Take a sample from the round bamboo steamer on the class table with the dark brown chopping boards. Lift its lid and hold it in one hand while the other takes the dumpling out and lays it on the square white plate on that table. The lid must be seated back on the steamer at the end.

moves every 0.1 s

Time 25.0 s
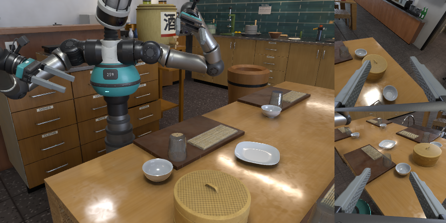C521 R419556453591542506500514401080e346571500 L518522470495534406407464492080e552559541

hold
R501501500501500500500 L502504499499501501500
R502503499503501499500 L504510497499502501497
R504505498506502498500 L507519492498504502500
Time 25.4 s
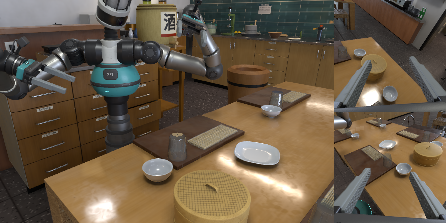C521 R420557453591541506499517401080e347571500 L519524469493533406407463494077e551563540

R505507497509503497497 L510528487498506503495
R507509496511504497500 L513536480499505503500
R508511495513504497500 L513541473501503503495
R508512494515505496500 L511543468503500502500
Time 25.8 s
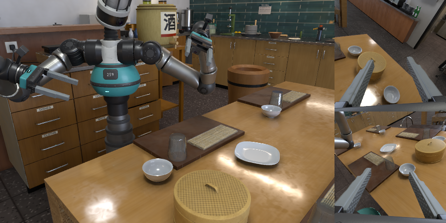C521 R423561451593535507495534406077e348574501 L524540460485532406409458500067e543581541

R508512494516505495500 L509542464505498500495
R508512495515505495500 L507540462507496499500
R509511495515505496497 L506539460509494499494
R509511494515505496500 L504536458510492498500
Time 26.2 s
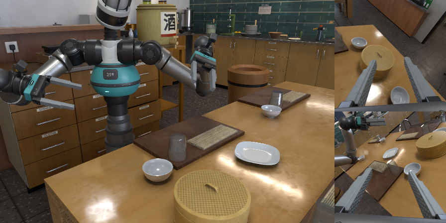C521 R426566449596527507491555417074e350578502 L526557443491542410409460490056e542583541

R508511494515505496500 L503533457511490497495e512473479
R507512494515505496500 L503531458512489497500e506477467
R507511495514505496500 L503528460511488497500e497487459
R508511495514505496497 L502526461511488496494e488493453
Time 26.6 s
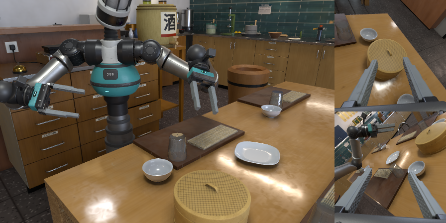C521 R429571446598519505489572431071e352582503 L526571425506557418410467470047e544575528

R508511495515505496500 L501526460513487496500e479497446
R508511494515505496500 L500526458513487496495e470499443
R508512493515505495500 L499526458513486496500
R508511493515505495497 L499525461513486496494
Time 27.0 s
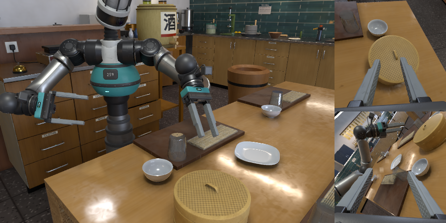C521 R433576444599512501490586450068e354586505 L525583407524571433416481449036e532574505

R508512494515505496500 L499525463513486497500
R508512494514505496500 L500526466513487497496
R507511495513504496500 L502528471511488497500
R506508496511503497500 L504527479509490497500
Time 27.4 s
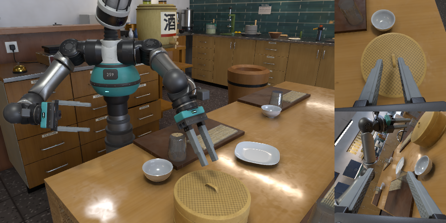C521 R436580441600506496493595469068e356589506 L524595393538579452425496434030e514567487

R504506497507502498500 L505521488506493498500
R503504498504502499500 L504513494503496499500
L503506498
L502501500500499500497
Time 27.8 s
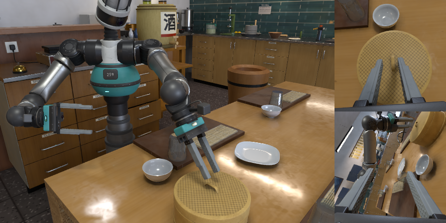C521 R437582441600505494494596474068e357591507 L525600391541581458428500430030e506563482

L501499500500499500497
hold
L500500500
hold
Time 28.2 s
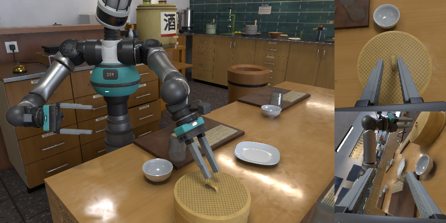C521 R437582441600505494494596474068e357591507 L526600391542581458429501430027e506563482

hold
hold
L499504498500502500500
L498508497500503500500
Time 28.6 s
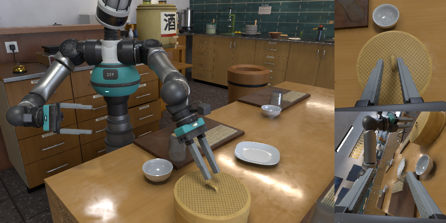C521 R437582441600505494494596474068e357591507 L525601390541581458428501431027e506563482

L498513497500503501500
L500515496500503501500
L501514496
L501510497
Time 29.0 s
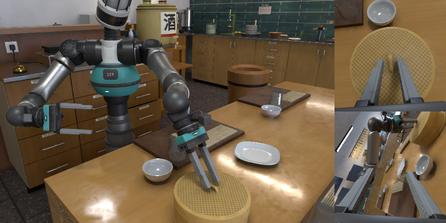C521 R437582441600505494494596474068e357591507 L525607389539581457425500433027e505564482

L501505499
hold
hold
L500500500500500500473
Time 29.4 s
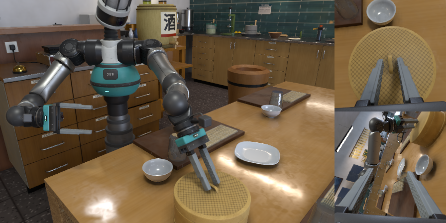C521 R437582441600505494494596474068e357591507 L525607389539581456425500433027e505565482

hold
hold
hold
hold
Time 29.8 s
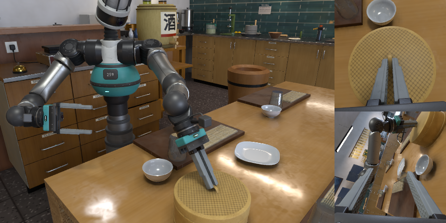C521 R437582441600505494494596474068e357591507 L525608389539581457426500433008e505565482

hold
hold
hold
R503501499501500500500 L500494500
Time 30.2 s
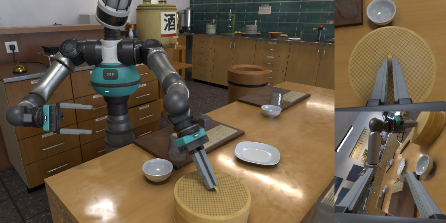C521 R437582441600505494494596474068e357591507 L525608389539581457426500433007e505565482

R507502498503501499500 L500487500
R512503497504501499500 L500475499499501500500
R516504497506502499497 L499466500499503500500
R521504495507502498500 L498458500500506500500
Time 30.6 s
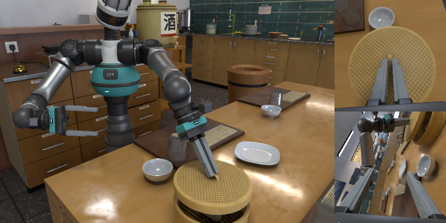C521 R443583439600504492495598481065e359591506 L525596389538581455423500436007e507562482

R525505494508503497500 L496455503500508500500
R529506492510503497500 L487459513500511500500
R531507493510503497500 L478469524500513500500
R530505493508503498500 L472483532500512500500
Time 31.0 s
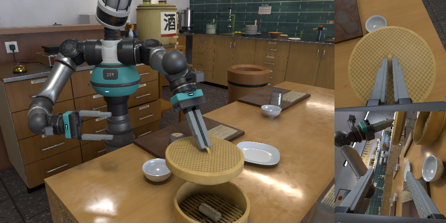C521 R455586436599500488499600495065e367593503 L519581396530581449414500449007e514561485

R528504494506503499500 L469492536500511500500
R526503495504502499500 L467498538501510500500
R524501497 L467500539501510500500
R522500497 L466501539500510500500
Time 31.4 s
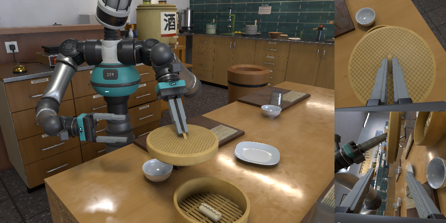C521 R466587434599500486500600500065e374594501 L505579413522581445407500463007e521568492

R520500497 L468500537500509500500e513506513
R519501498 L471500533501508500500e516498512
R517500498 L476501528501507500500e515492509
R514499498 L482501521501505501500e512492507
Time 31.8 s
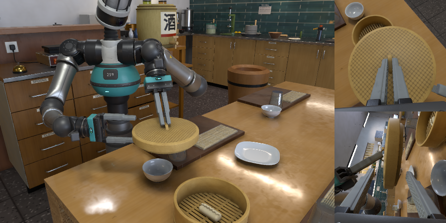C521 R474587432599500486500600500065e380593498 L494579426516581443403501474007e527569497

R509500499 L488501514501503501500e507494504
R505500499 L494500507
hold
R500500500
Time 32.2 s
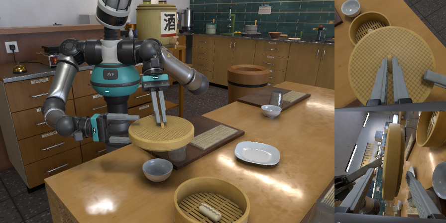C521 R476587432599500486500600500065e382592497 L492579429514581443403500476007e529567498

hold
R500500501500500500460
R500500500500500500460
R500500500500500500460
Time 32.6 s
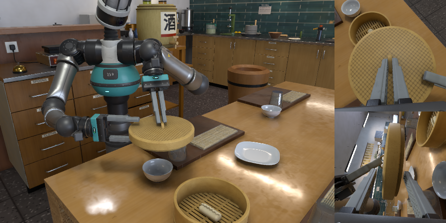C521 R476587432599500486500600500051e382593498 L492579429514581443403500476007e529567498

R500500500500500500460
R500500500500500500460
R500499500500500500462
hold
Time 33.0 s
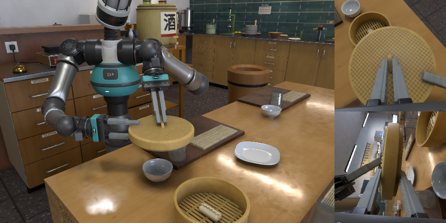C521 R476587432599500486500600500035e382592498 L492579429514581443403500476007e529567498

hold
hold
hold
hold
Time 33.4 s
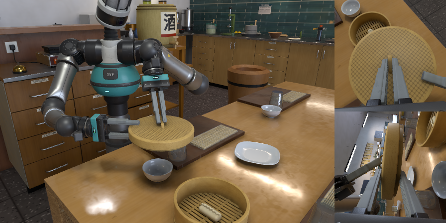C521 R476587432599501486499600500035e382592498 L492579429514581443403500475007e529567498

hold
hold
hold
L500501500500501499520
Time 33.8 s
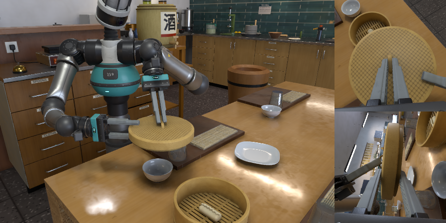C521 R476587432599501486499600500035e382592497 L492579429514581443403500476007e529567498

hold
L500501500500500500500
R500499500
L500499500
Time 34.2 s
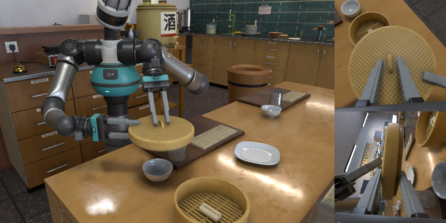C521 R476587432599501486499600500035e382592497 L492580429514581443403500476027e529567498

hold
L499496500
L499490500e504488498
L501481498e507478497
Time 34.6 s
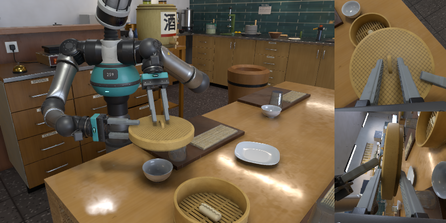C521 R476587432599501486499600500035e382592497 L492577429514581443403500476027e529565498

L505472496500499500500e506471495
R498499501 L512474487500497500503e505470496
R494499501 L523485473499495500500e503475497
R489500501 L531498464499494500500
